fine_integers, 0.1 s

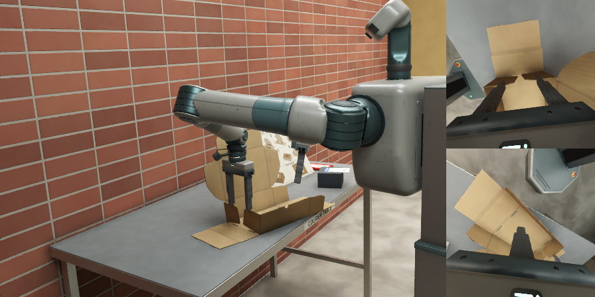R 538 -127 143, 4 24 -97, -58 80 17, 0. L 602 124 99, 0 0 -100, 100 -3 0, 87. Base. Camera -583 1151 624, 76 -62 -20, -64 -77 -6
53800,-12684,14342,-9082,28734,3304,0,60154,12355,9917,22477,21920,-26,8675,0,0,0

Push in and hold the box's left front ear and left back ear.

49473,-16729,14208,-12098,27082,4063,0,59927,12414,9085,22488,21930,-31,8819,-9,-5,0
